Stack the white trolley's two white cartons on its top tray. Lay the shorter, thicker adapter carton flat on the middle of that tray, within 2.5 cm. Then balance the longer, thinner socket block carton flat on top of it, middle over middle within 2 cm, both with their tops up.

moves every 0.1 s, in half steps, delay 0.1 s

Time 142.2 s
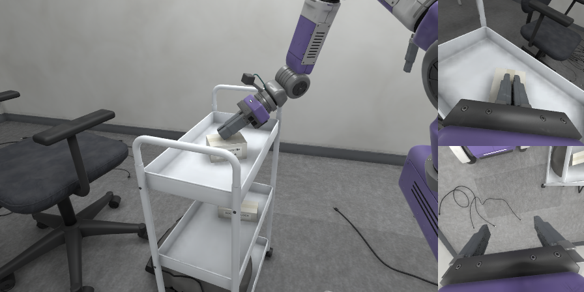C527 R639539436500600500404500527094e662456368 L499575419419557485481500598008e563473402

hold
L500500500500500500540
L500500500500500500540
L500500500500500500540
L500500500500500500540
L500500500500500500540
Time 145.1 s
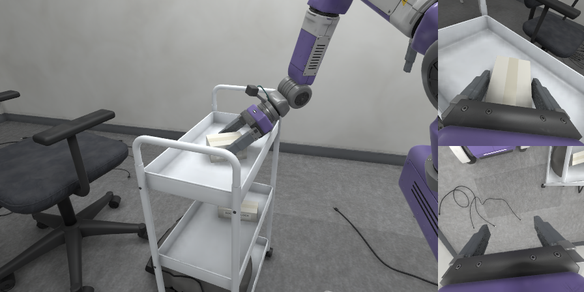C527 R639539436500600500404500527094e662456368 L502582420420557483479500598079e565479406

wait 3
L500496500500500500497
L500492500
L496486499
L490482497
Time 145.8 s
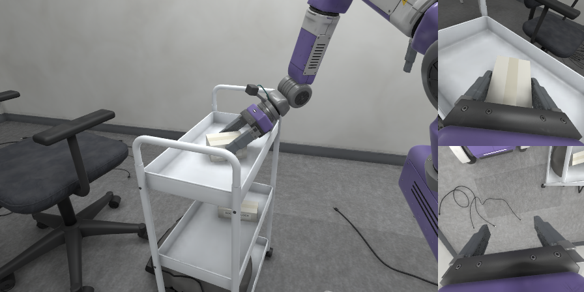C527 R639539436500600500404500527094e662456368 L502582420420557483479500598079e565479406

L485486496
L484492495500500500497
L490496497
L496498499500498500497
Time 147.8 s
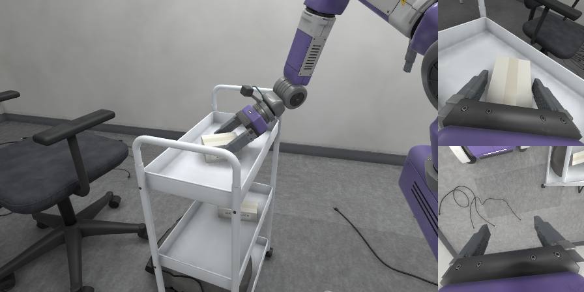C527 R639539436500600500404500527094e662456368 L499582419420557483480500598094e563480406

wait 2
L515482504
L531464506
L541458508501500498500
L547462510
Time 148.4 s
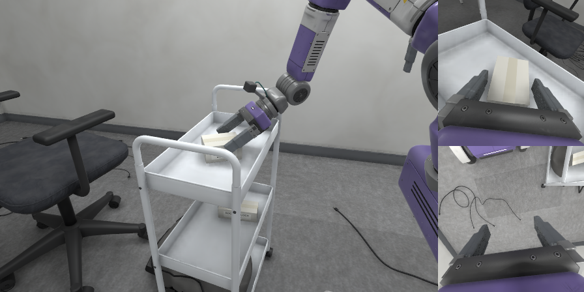C527 R639539436500600500404500527094e662456368 L502579420420557483480500598094e565476404

L563460512502502497500
L582460511502502497500
L597468508502500497500
L606480502504498495500
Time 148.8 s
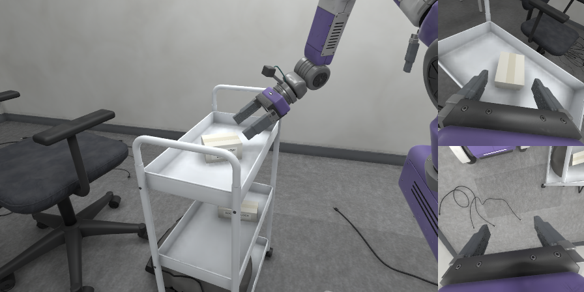C527 R639539436500600500404500527094e662456368 L515570422421559485481499598094e570467400

L606500489504494495500
L602520474501492496500
L591546466500492497500
L576566462498494499500
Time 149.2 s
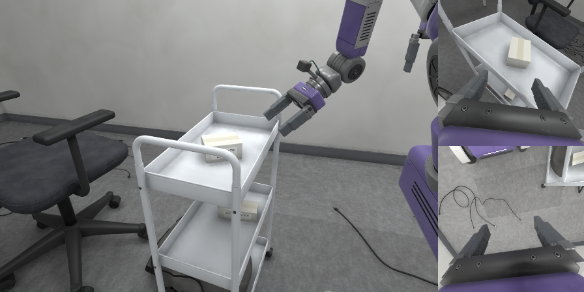C527 R639539436500600500404500527094e662456368 L537570420423562484478497597094e578465399

L554586468
L533600480500502497500
L512608491500508497500
L496610502500514497500
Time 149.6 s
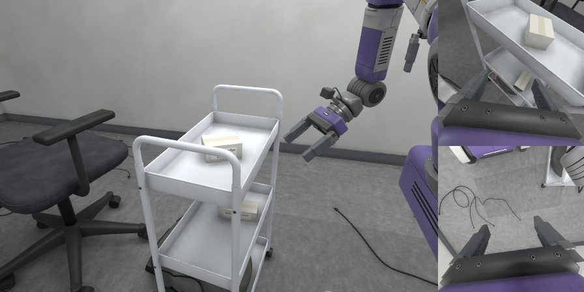C527 R639539436500600500404500527094e662456368 L550590413424563483476498597094e590482410

L484608511498518499500e513598532
L477606518500520497500
L469604524500524497500
L462600531500528497500
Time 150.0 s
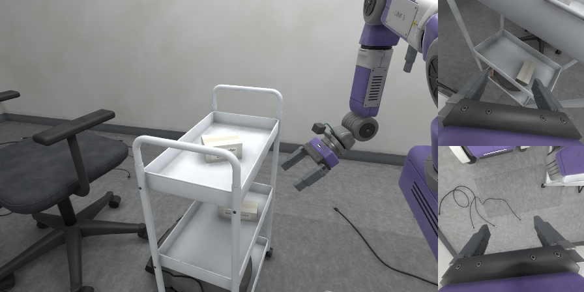C527 R639539436500600500404500527094e662457368 L547610415423563490487499599094e592498414

L456592535499530494500
L455582536500530493500
L458568536500526493500
L462556534499522492500
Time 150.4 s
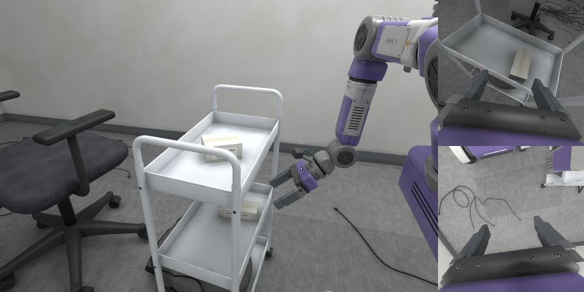C527 R639539436500600500404500527094e662457368 L538630422425565506508500600094e591517416

L467542530498516489500
L473532522498510489500
L485516514
hold
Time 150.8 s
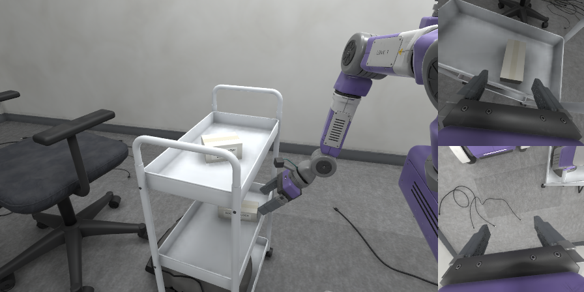C527 R639539436500600500404500527094e662457368 L531640428430571514520500598094e586525416

L500500503
hold
L500500500
hold
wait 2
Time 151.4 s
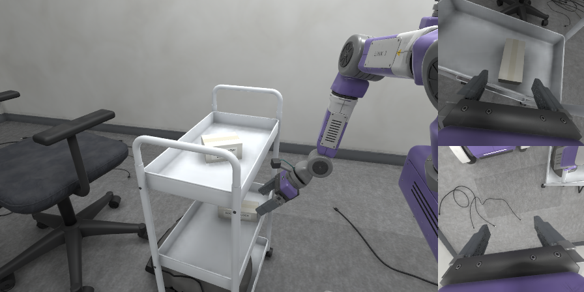C527 R639539436500600500404500527094e662457368 L531641429431571514520500598094e585525416

L479508504500502500488
L458514509
L446520509502500501500
L447520510
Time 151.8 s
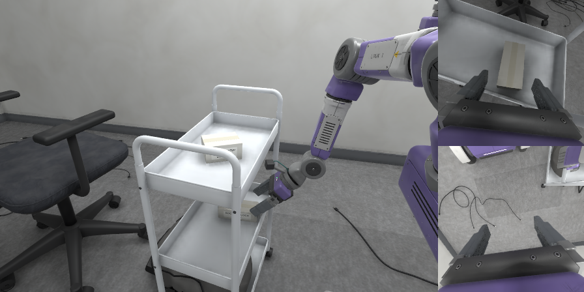C527 R639539436500600500404500527094e662457368 L525643430431571515521500598087e582527416

L454524508
L460526510
L470530507
L478528506
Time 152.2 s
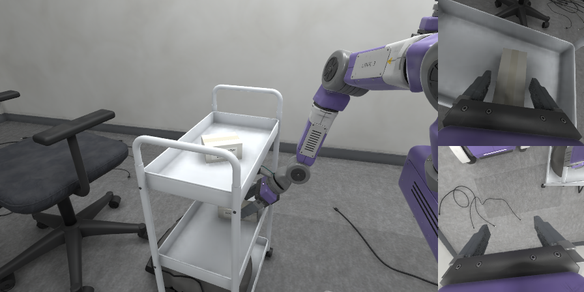C527 R639539436500600500404500527094e662457368 L515649432431571515521500598082e575536413

L488518503
hold
hold
L502500501498500499500
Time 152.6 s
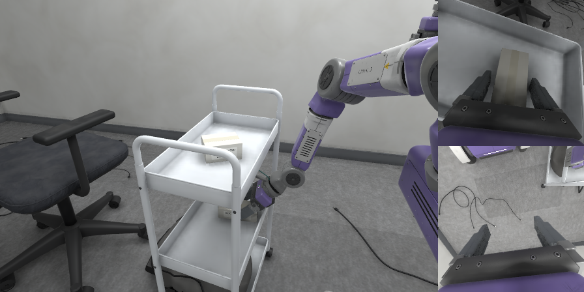C527 R639539436500600500404500527094e662457368 L513651432431571515521500598082e573538412

hold
L500500500
L501500498500500500480
hold
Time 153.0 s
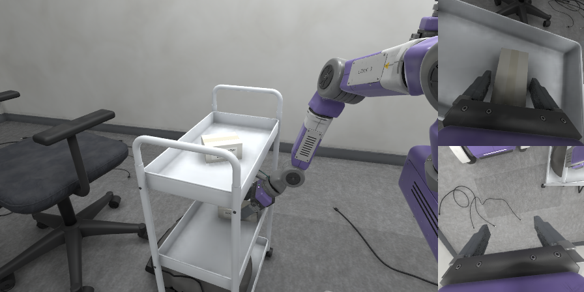C527 R639539436500600500404500527094e662457368 L513651432431571514521500598082e573538412

L500500500
hold
hold
hold
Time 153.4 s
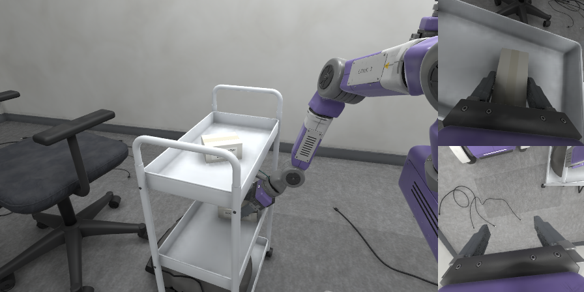C527 R639539436500600500404500527094e662457368 L513651432431571515521500598064e573538412

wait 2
L496478502503502510497
L492458504507502520500
L492456507510504527500
L494466505510504533500
